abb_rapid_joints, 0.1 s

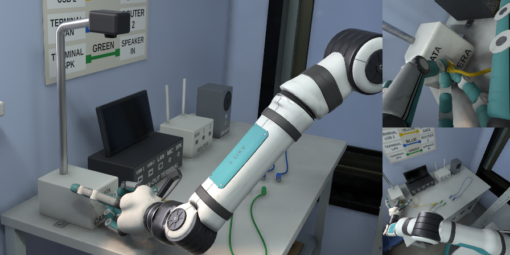R joints -49 66 73 -97 67 -25, 707 391 901, 91 -34 -22, -10 33 -94, 1, tips 0 -10 146, 97 -32 142, 6 9 146, -4 4 144, -89 -29 145. Torso joints 669. Camera 127 1145 1376, 45 -84 -30, -87 -49 5
MoveAbsJ [-48.7,66.5,73.0,-97.5,66.8,-25.4], vmax, fine, tool0;
g_MoveTo 1.4;
Set_thumb [0.0,-9.5,146.0];
Set_index [97.0,-31.9,141.9];
Set_middle [6.4,8.6,146.0];
Set_ring [-4.3,4.1,143.6];
Set_little [-89.3,-29.2,144.7];
Set_torso [669.0];

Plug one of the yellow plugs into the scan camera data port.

MoveAbsJ [-48.6,66.8,72.5,-97.4,66.7,-25.6], vmax, fine, tool0;
g_MoveTo 0.0;
Set_thumb [1.0,-2.6,142.3];
Set_index [99.3,-32.7,140.2];
Set_middle [0.9,-0.5,140.0];
Set_ring [-3.2,3.3,143.7];
Set_little [-90.2,-29.1,144.8];
